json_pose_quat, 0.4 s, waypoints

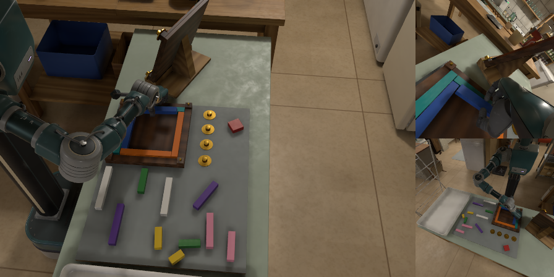R 452 117 67, 5 -1 -100, -4 100 -1, 8, tips 18 30 107, 18 62 108, 7 45 63, -10 42 56, -22 42 51. Base. Camera 740 -774 1144, -6 59 -81, 99 10 -1
{"arm": {"position": [0.452, 0.117, 0.067], "rotation": [0.026, -0.018, 1.000, -0.005], "gripper": 0.008, "thumb": [0.018, 0.030, 0.107], "index": [0.018, 0.062, 0.108], "middle": [0.007, 0.045, 0.063], "ring": [-0.010, 0.042, 0.056], "little": [-0.022, 0.042, 0.051]}, "base": [0.000, 0.000, 0.000]}

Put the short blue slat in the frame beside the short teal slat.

{"arm": {"position": [0.452, 0.117, 0.055], "rotation": [0.003, -0.030, 0.999, -0.010], "gripper": 0.000, "thumb": [0.018, 0.039, 0.102], "index": [0.020, 0.052, 0.104]}}
